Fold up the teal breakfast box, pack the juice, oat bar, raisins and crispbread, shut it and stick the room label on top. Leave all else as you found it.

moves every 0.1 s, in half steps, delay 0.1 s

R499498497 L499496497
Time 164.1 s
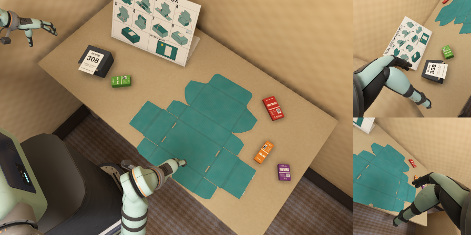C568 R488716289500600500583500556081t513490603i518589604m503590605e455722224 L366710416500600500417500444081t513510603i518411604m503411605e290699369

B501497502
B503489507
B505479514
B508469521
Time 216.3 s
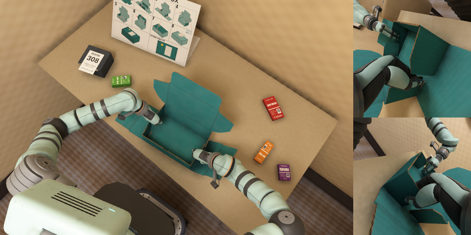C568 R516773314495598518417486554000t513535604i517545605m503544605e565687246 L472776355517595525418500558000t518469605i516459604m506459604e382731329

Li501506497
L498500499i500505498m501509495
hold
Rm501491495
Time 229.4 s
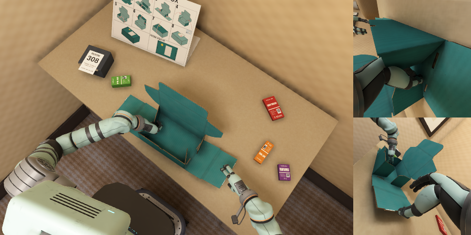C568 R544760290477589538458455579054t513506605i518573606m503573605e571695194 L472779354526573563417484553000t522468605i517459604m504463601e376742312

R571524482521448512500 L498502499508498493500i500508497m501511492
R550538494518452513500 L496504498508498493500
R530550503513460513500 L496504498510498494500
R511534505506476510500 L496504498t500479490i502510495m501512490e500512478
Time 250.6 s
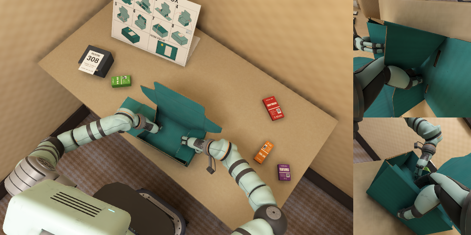C568 R508771324481597512417477551059t513502604i517574605m503574605e560700249 L472779353524577559418484554000t522467604i518457605m505463602e377741314

R507478495514502522500t500504501 L504500500503510499500
R502488496508500515500t500506500i500499500m500499500 L506500501503512499500m501505497e505498507
Rt501513500i500494500m500496500 L509502500502514496500
R498498499500500500500t501520498i500489499m500494499 L509502500504514497500i498509496m500503499
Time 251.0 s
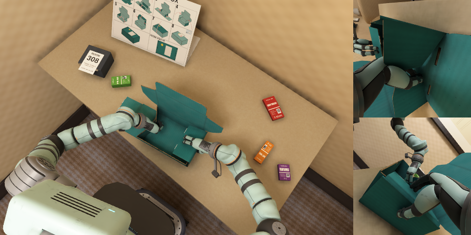C568 R509766323467592521422461549058t512503605i517574606m503574605e562706241 L474779353528577558421483560000t523467604i519457605m504465600e378740315

Rt501520498i500489499m500494499 L508500502504514497500t493484494m501501500
Rt500514499m500495500 L508500502502512496500i498510495m500503498
Rt499506499i500499500 L507502499502510496500m500506494
Rt499504499i500501500m500499500 L505502498
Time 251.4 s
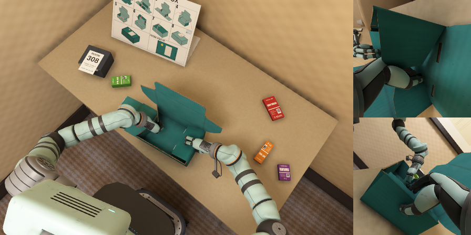C568 R510766323467592521422461549041t514513604i517565605m503567604e562706241 L476779354535575556427484567000t524467604i518457605m505465601e378739318

Rt499503499i500502500 L504502500501504498500t491484494i498509496m500504497
Rt499502500i500502500m500501500 L504502500501504498500i498510496m500501500
Rt499502500i500503500 Li498511495m500500501
Rt499501500m500502500 Li499513494m500501500
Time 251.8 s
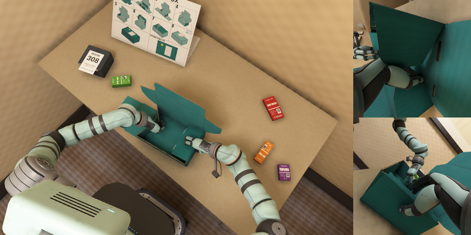C568 R509766323467592521422461549043t513511604i517566605m503566604e562706241 L476779354536575556429484568000t524467604i517456605m504467599e379738319

Rt499501500 L501500498
Lt491484494i500514493m500502498
Rt499501500m500501501
Rt500501500i500501500
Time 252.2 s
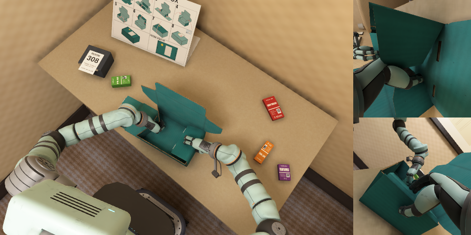C568 R509766323467592521422461549047t513509604i517569605m503568604e562706241 L476779354536575556429484569000t524467604i517457605m504466600e379738319

Lt489483493i498508496
Li497507497m500501500
hold
Lt489484494i497511495
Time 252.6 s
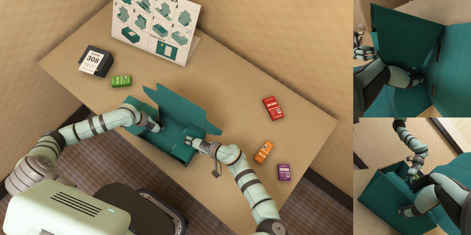C568 R509766323467592521422461549049t514507604i518569605m503569605e562706241 L476779354536575555429484568000t525467604i519457605m504467599e379738319

hold
R501498498503500504500t499507500i500498500m500498500 Li499513493
R504498496509502513500t499509499i500496500 Li500515493m500502498
R508498493514504522500m500497499
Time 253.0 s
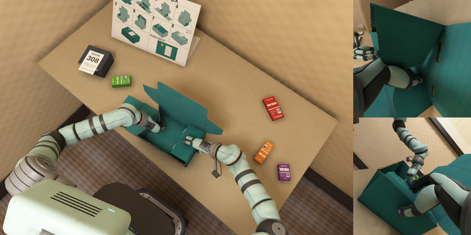C568 R509766323466591522423459549049t514508604i518569605m503569605e562707241 L476779354536575555429484569000t523466604i515457604m504466601e379738319

R511498492516502526500t500508499i500496500m500497499
R510500494515502523500t500508500i500496500m500497500 Lt489484494i499511495
R507502495513500520500m500497500
R504502496511500514500i500496500m500497500
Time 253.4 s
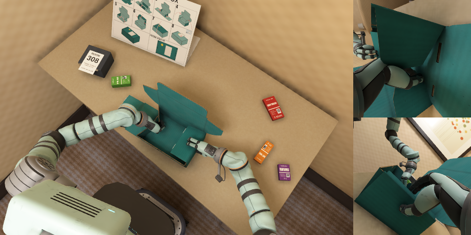C568 R511766322451581532432442545039t514513604i518565605m503565605e559717234 L476779354536575555429484569000t524467604i518458605m504466600e379738319

R504504496507502508500t499506500i500496500m500497500 Li499512494
R502504496503500504500i500495500m500497500
R501502498t499505499i500495499m500496499
R500502500498500499500i500495499
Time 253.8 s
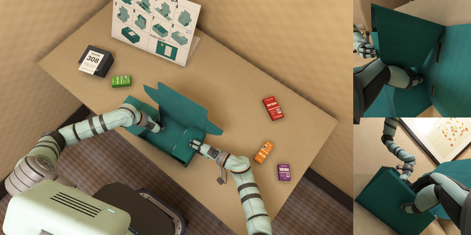C568 R512766321445576536437435541033t513517604i518563605m503563605e557721232 L476779354536575555429484569000t523467604i517457605m504466600e379738319

Rt500505499i500495499m500496499
R498500499m500497500
Li499513494m500502499
hold
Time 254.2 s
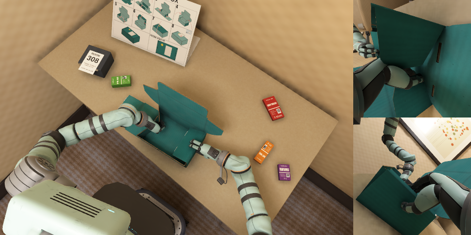C568 R513767321446576535436435542029t514519604i518560605m503561605e557720232 L476779354536575555429484569000t523467604i517457605m504466600e379738319

Li499511495
Lt487483493i497509496m500501499
hold
hold
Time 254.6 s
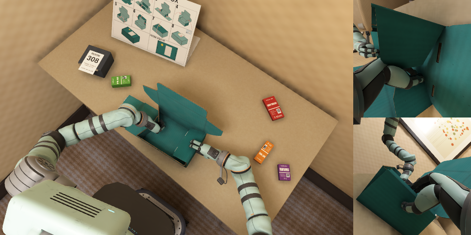C568 R513767321446576535436435542028t514519604i518560605m503560605e557720232 L476779354536575555429484568000t524467604i519457605m504466600e379738319

Li498513493
hold
R498500499503500504500 Li498511494
R498502499507502508500 Lt485481492i496507496m500497502
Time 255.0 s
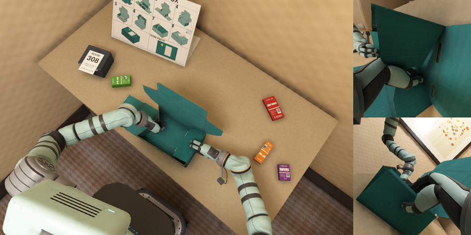C568 R513767321446576535436435542028t514519604i518560605m503560605e557720232 L476779354536575555429484568000t525468604i521458604m504466600e379738319

R498506499508502511500
R498508499507500512500 Lt487482493i498512494m500499501
R498510499507500512500 Lt487483493m500500501
R496510500506500510500
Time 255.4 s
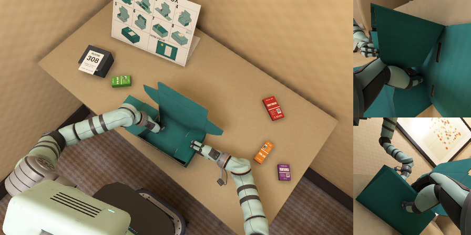C568 R513767321441570539442429539027t513521603i518560605m503561605e555724231 L476779354536575555429484568000t523467604i518457604m504464601e379738319

R495510502 Li499515492m500501499
R495510502
R493510501 Li499514493
Rt501501501m500497499 Li498512495m500499501
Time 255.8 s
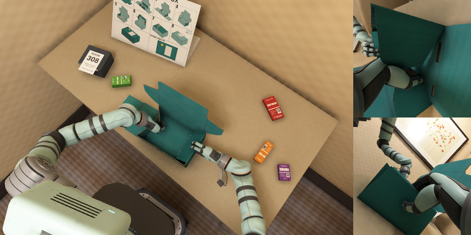C568 R513769321438567541445426537027t513521603i518560605m503561605e553726232 L476779354536575555429484568000t523467604i518457604m504464601e379738319

hold
Li497510496
hold
hold
L500500500497502501500
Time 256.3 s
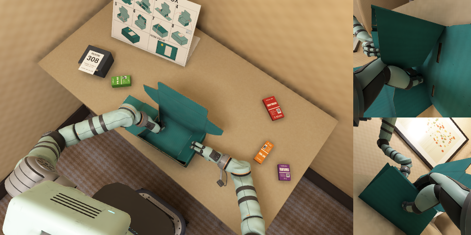C568 R513769321438567541445426537027t513521604i518560605m503561605e553726232 L476779354536575556429484568000t524468604i520457605m504463602e379738319

L497500501495500502500
L493500501494498504500
L490500502494496504500t488482493i497511495
L487500503494496504500
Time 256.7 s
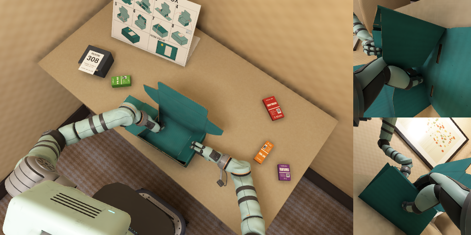C568 R513769321438567541445426537027t513521604i518560605m503561605e553726232 L476779354534578553428485568000t523467604i520457605m504463602e379738320

L486500502495494502500
L486500502497494501500t491484493i498512493m500501499
L485500504498494499500i498514493
L487500505500494500500t492483493i497511494
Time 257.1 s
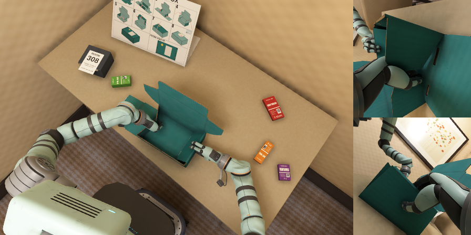C568 R513769321438567541445425537027t513521604i518560605m503561605e552726232 L473779354530580552425486565000t521467604i520457605m504463602e377737320

L489500504503496499500
Rt502502500i500495499 L492500503i499514493
L496502500503500499500t494482493i497512494m500503498
Rt502504499i499494499m500496499
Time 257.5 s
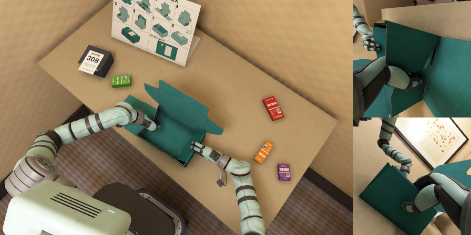C568 R513769321438567541445425537027t513521604i518560605m503561605e552726232 L471779355528580553423486563000t520468604i520458604m504462602e376737319

Rt502505499 Li499514493
Rt503506499i499493499m501495499 Li501515492m500504498
Rt503507499i500492499 L496500503502500496500
Rt503508498i500492498m500495498 Lt496483493i499514493
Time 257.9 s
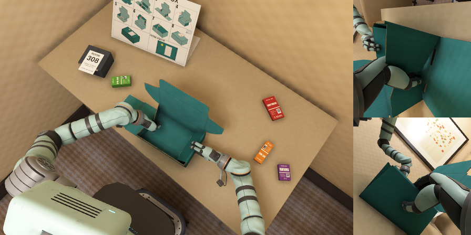C568 R513769321438567541445425537026t513521604i517560605m503561605e552726232 L471779355528580553423485563000t519467604i516457604m504461603e376737319

Rt503509498i500491498m500495498 L497502501
Rt502508498i500493498
R495496502499500497500t501503500i500498500m500499500 L497502501503500499500
R493490501496502494500t500499500i500501500m500501500
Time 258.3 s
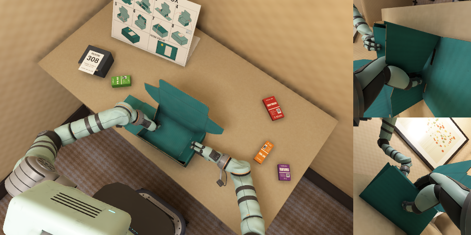C568 R513769321438567541445425537025t513521603i517559605m503560604e552726232 L471779355528580553423486562000t520467605i518458604m504462603e376737319

R493486501495502493500t500499500i500502500m500502500 L497504501504500497500
R495484502496500494500m500501500 Lt496483493i498513493
R497484501496500494500 L497506501
R497484501495500493500 L498508499
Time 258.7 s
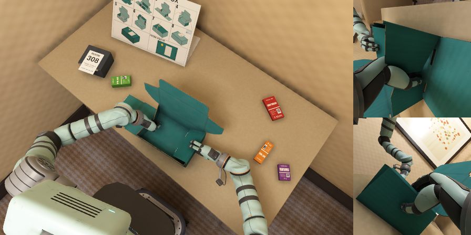C568 R512767322442571540441430540032t513517604i517562605m503562605e555724231 L471779355529579554423485562000t520467604i518458604m504462603e375737318

R497488501
Rt500505499 L500508500t497482493m500504497
Rm501499500 L503508499504502497500
Rt500501500i500501500 L505506498506504496500
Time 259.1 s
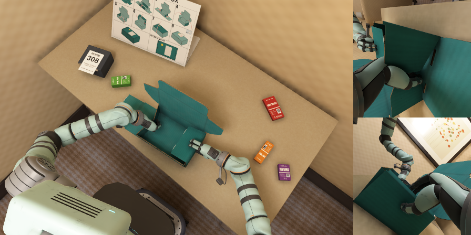C568 R512766322444574538439433542032t513517604i517562605m503562605e557722231 L471779355528579554423485562000t520467604i518458604m504462602e376737319

Rt500503500i500498500m500499500 L506506496507506495500
Rt500506500i500496500 L508506497507506495500
L508506497507506495500
Rt500507499m500498500 L508506497508506493500
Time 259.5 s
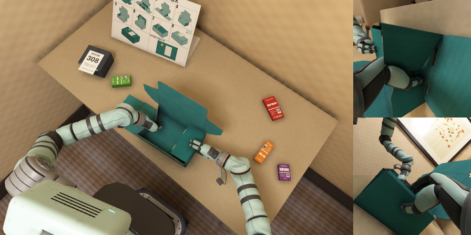C568 R512766322444574538439433542032t513517604i517561605m504562605e557722231 L473779354531578555425485564000t521467604i518457604m504463602e377738319

Ri500496499m500497500 L508506497508506493500
Rt500505499i500497499m500498500 L507506499507504495500t497484494i499515493m500502499
Rt500503500i500499500m500499500
L501504498504502496500
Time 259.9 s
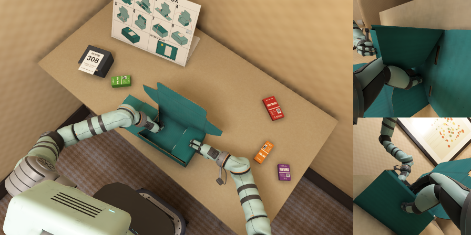C568 R512766322444574538439433542030t513518604i518560605m504561605e557722231 L475779354535575556427484566000t522466604i517456605m504463601e378738318

Rt500502500 Lt496485494i500516492
Ri501500500 L498504499
Rt500501500m499500500
R496504498
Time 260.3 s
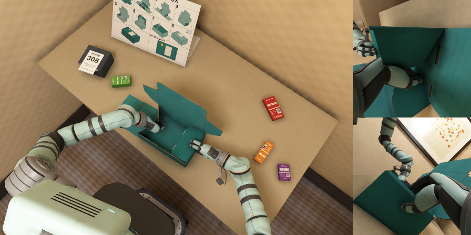C568 R512766322444574538439433542031t513517605i518561605m504561605e557722231 L476779354535574557427484566000t522466604i516457605m504463602e378738318

R495510497498498499500i499500500
R494514499496498494500
R495518502493500488500m501500500
R494518504486500479500
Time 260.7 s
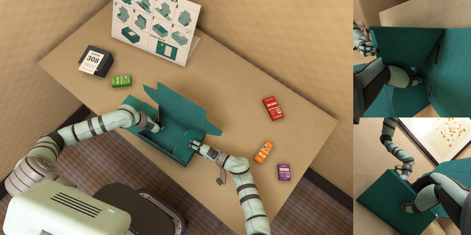C568 R512767321445575537438434542031t513517605i518562605m503562605e556722232 L476779354535574557427484566000t522466604i517457605m504463602e378738318

R491518505481500471500
R491516505480500468500
R491514505479500470500
R494514504479500470500
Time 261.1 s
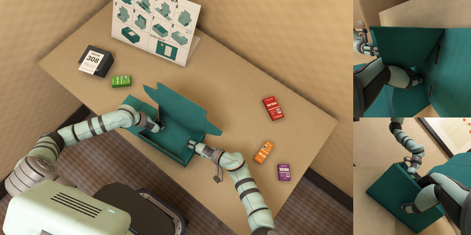C568 R511772322461588526427453549033t513517605i517562605m504562605e560714237 L476779354535574557427484566000t522466604i517457605m504463602e378738318

R494512504480500468500
R491510505479500470500
R494508504480500472500
R497504501489500481500 Lt495485494i500517491
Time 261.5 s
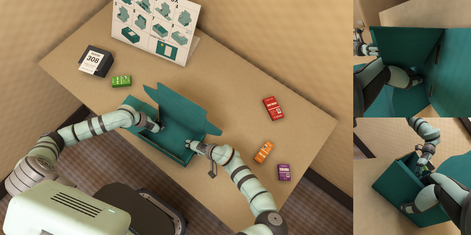C568 R510776322483598512419479555033t513516605i517562605m504562605e560701248 L476779354535574557427484566000t522466604i517457605m504463602e378738318

hold
R498498499498500499500
hold
Rt501504499i500498499m500498499
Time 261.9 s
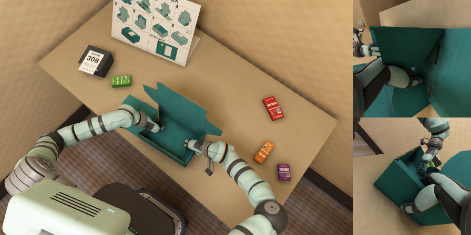C568 R510776322491599506418489556033t513517605i517562605m504562605e559695253 L475779354535574557427484566000t522466604i516457605m504463602e378738318

R496498498497498496500t501513497i500492498m500495498
R496500498496498494500t502520494i500488497m500493498
R497500496495498493500t502520495i500489498
R499500497495500493500t502520494i500491498m500495499
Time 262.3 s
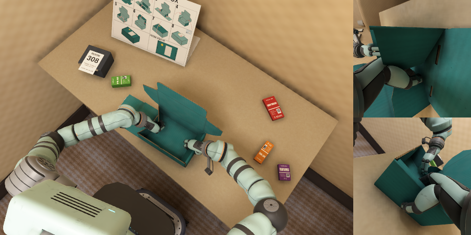C568 R510777322493600505417492555024t513520604i517557604m504558604e558694255 L476779354535574557427484566000t522466604i516457605m504463602e378738318

R500498500t501519494i500492498m500496499
R501496498t501519494i500492498m500496500
R501496498t501518494i500492498m500496500
R501496498t501519493i500492498m500495500 Lt494484493m500501500
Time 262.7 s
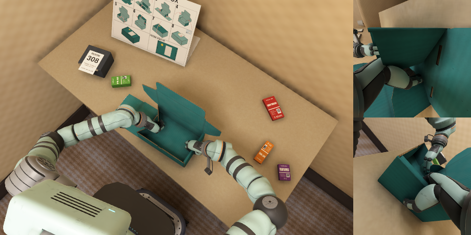C568 R511777321496600502417496555009t514529602i518549603m504552603e558692256 L475779354535574557427484566000t522467604i516457604m504464601e378738318

R501496498t501519492i499492497m500495499
R501496498t501520492i499489496m500495499
Rt501521491i499487495m500494498
Rt502522490i500485494m500493497
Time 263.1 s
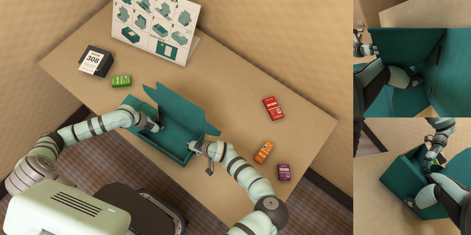C568 R512777321496600502417496555004t514533603i517549604m504550604e558692256 L475779354535574557427484566000t522467604i516457604m504464602e378738318

Rt502523489i499484494m500492497
Rt502524488i498483493m501491497
Rt502523489i498485494m501492497
R504500497504500502500t502520491i501487495m501493497
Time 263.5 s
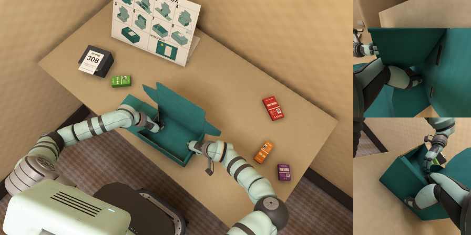C568 R512777321496600502417496555003t513532603i515548604m504549604e558692256 L475779354535574557427484566000t522467604i516457604m504464602e378738318

R506504496504500504500t501517493i502489496m500495497
R507510495500500500500t501514494i501491496
R508516493497500496500t500512496i501491497m500495498
R508522493496500494500t500510497i500491497
